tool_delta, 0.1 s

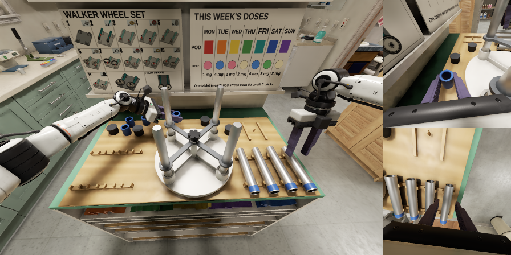R 398 420 305, 2 97 -26, 100 0 5, 50. L -69 426 520, 74 57 36, 44 0 -90, 36. Base. Head -3 44. Camera 498, 0 69 72, 100 0 0

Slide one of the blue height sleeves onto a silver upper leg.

R500500500 L534506462502501498464 B500500500 E500499
